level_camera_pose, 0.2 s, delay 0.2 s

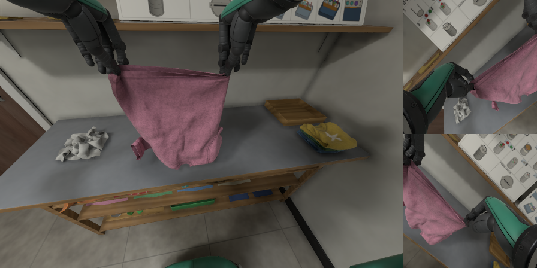R 54 89 304, -7 98 18, -36 -19 91, 0, tips 13 43 124, 21 46 124, 5 53 126, -13 47 122, -28 48 109. L -166 88 274, 1 98 19, -4 19 -98, 0, tips 16 -51 122, 25 -60 126, 3 -50 124, -12 -51 122, -28 -52 109. Base. Head -9 34. Camera 1282, 1 68 74, 100 -2 0
R514522326493598518464481591000t500500500i500500500m500500500r500500500l500500500 L459522318501598519496519402000t500500500i500500500m500500500r500500500l500500500 B500500500 E500500

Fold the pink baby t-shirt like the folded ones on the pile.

R515525315498600503463496593000t507536480i497482491m500488494l500501500 L460524307500600504496504400000t504472483i495520491m502506497 E499500
